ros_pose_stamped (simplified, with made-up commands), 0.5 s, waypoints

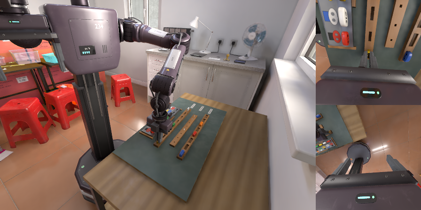R 373 -240 420, 0 0 -100, 0 -100 0, 110. L 470 109 45, 0 0 -100, 97 26 0, 6. Base. Camera 841 -242 536, -64 58 -50, 66 75 3
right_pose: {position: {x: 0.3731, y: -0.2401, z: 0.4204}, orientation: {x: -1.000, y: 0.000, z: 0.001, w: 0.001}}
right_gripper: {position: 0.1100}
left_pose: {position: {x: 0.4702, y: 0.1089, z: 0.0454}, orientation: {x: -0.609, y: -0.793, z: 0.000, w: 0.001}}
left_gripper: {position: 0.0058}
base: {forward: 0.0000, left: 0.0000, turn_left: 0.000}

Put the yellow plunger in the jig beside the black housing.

right_pose: {position: {x: 0.3734, y: -0.2403, z: 0.4202}, orientation: {x: -1.000, y: 0.000, z: 0.001, w: 0.000}}
left_pose: {position: {x: 0.4651, y: 0.1190, z: 0.0770}, orientation: {x: -0.609, y: -0.793, z: 0.000, w: 0.001}}
left_gripper: {position: 0.0059}
base: {forward: 0.0001, left: 0.0000, turn_left: 0.000}
